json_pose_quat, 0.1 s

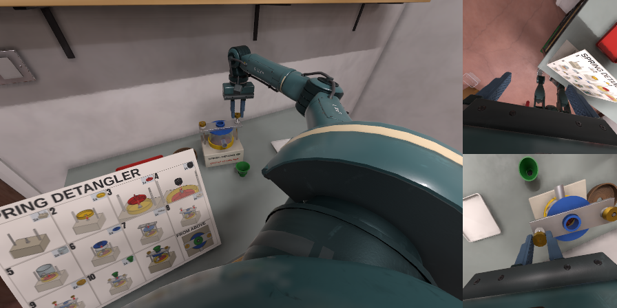R 464 -578 203, 0 1 -100, 66 75 1, 25. L 464 230 390, 0 0 -100, 0 -100 0, 110. Base. Head -51 41. Camera 82 -65 552, 47 -58 -66, -78 -63 0
{"right": {"position": [0.464, -0.578, 0.203], "rotation": [0.001, -0.355, -0.935, -0.006], "gripper": 0.025}, "left": {"position": [0.464, 0.230, 0.390], "rotation": [0.000, 1.000, 0.000, 0.000], "gripper": 0.110}, "base": [0.000, 0.000, 0.000], "head": [-0.893, 0.723]}

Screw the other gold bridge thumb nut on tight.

{"right": {"position": [0.463, -0.579, 0.197], "gripper": 0.020}, "head": [-0.890, 0.722]}
